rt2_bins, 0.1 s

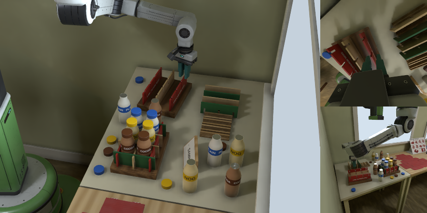R 712 238 929, 0 0 -100, 84 -54 0, 18. Base. Camera 627 -1355 2029, -1 78 -63, 100 1 0

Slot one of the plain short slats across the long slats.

0 135 133 127 128 128 113 206 128 128 128
